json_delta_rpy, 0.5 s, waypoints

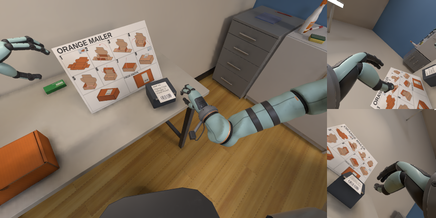R 479 -152 153, 74 22 -64, 61 19 77, 12, tips 13 29 103, 18 52 104, 4 55 104. L 475 252 346, 50 -50 -71, -50 50 -71, 54, tips 12 -5 104, 18 -72 106, 4 -72 105. Base. Head -8 49. Camera 112 -11 585, 59 -10 -80, -15 -99 1

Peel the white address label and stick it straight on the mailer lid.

{"right": {"position": {"x": 12.5, "y": 40.9, "z": -71.4}, "rotation": {"roll": 3.6, "pitch": -11.2, "yaw": -1.3}, "grip": 0.29, "thumb": {"thumb_x": -0.2, "thumb_y": -7.8, "thumb_z": 0.9}, "index": {"index_x": 0.0, "index_y": 4.6, "index_z": 1.0}, "middle": {"middle_x": 0.0, "middle_y": 1.8, "middle_z": 0.8}}, "left": {"position": {"x": -0.2, "y": 0.2, "z": 0.0}, "rotation": {"roll": -0.1, "pitch": 0.0, "yaw": 0.0}, "thumb": {"thumb_x": 0.1, "thumb_y": -0.2, "thumb_z": 0.0}, "index": {"index_x": 0.2, "index_y": -0.6, "index_z": -0.1}, "middle": {"middle_x": 0.0, "middle_y": -0.2, "middle_z": 0.0}}, "base": {"forward": 0.0, "left": -0.1, "turn_left": 0.0}}
